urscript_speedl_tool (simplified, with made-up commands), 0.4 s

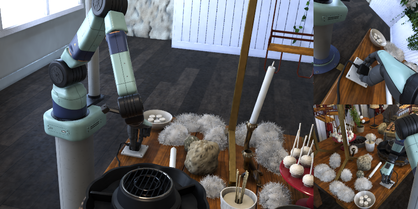R -51 716 1239, -1 100 0, 26 0 97, 33, tips 15 23 124, 23 70 125, 5 70 125, -10 43 56, -22 42 51. Camera 747, 2 41 91, 100 -4 0

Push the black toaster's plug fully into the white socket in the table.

speedl(in_tool([0.001, 0.001, 0.000, 0.00, 0.00, 0.00]), a=5)
rq_move(126)
set_thumb([0.000, -0.017, 0.000])
set_index([0.000, 0.016, 0.000])
set_middle([0.004, 0.017, 0.000])
set_ring([0.000, -0.005, 0.012])
set_little([-0.001, -0.002, 0.010])
